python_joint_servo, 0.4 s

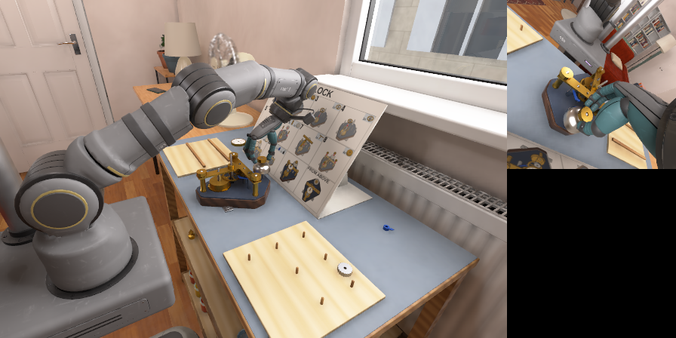R joints 3 57 35 50 -8 110 -144, 481 122 94, 0 0 -100, -98 20 0, 29, tips 12 18 104, 20 60 105, 5 60 105. Torso joints 450. Base. Camera 154 -435 428, 41 76 -50, 88 -47 1
arm.servo_j([0.057, 1.002, 0.608, 0.870, -0.138, 1.923, -2.509])
arm.gripper.move(0.029)
arm.move_thumb(0.012, 0.018, 0.104)
arm.move_index(0.020, 0.060, 0.105)
arm.move_middle(0.005, 0.060, 0.105)
torso.move(0.450)
base.move(0.000, 0.000, 0.000)

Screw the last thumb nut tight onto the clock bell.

arm.servo_j([0.061, 1.002, 0.606, 0.873, -0.127, 1.914, -2.487])
arm.gripper.move(0.021)
arm.move_thumb(0.012, 0.022, 0.104)
arm.move_index(0.020, 0.056, 0.105)
arm.move_middle(0.005, 0.055, 0.105)
